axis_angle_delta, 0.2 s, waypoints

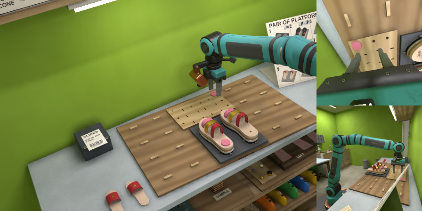R 787 -121 895, 0 0 -100, -94 35 0, 52. Camera 15 870 1746, 62 -53 -58, -71 -69 -13

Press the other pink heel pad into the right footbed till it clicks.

position: 3.1 -3.3 -2.1; rotation: -0.78 -0.06 -0.62 0.6
